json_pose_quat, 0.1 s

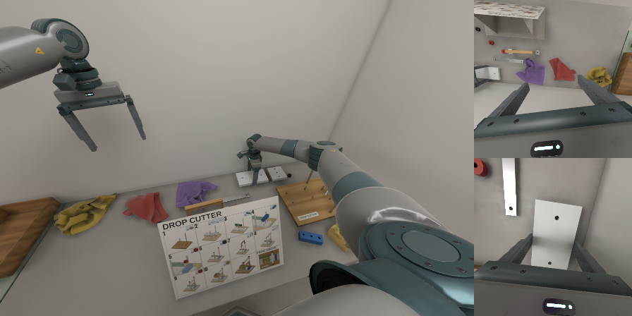R 686 -433 851, 0 0 -100, 97 -26 0, 99. L 683 99 1285, 0 0 -100, 0 100 0, 128. Base. Camera 133 -41 1570, 68 -35 -65, -46 -89 0
{"right": {"position": [0.686, -0.433, 0.851], "rotation": [0.001, -0.792, -0.610, 0.000], "gripper": 0.099}, "left": {"position": [0.683, 0.099, 1.285], "rotation": [0.001, 0.000, -1.000, -0.001], "gripper": 0.128}, "base": [0.000, 0.000, 0.000]}

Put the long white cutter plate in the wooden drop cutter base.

{"right": {"position": [0.686, -0.433, 0.856], "gripper": 0.086}}
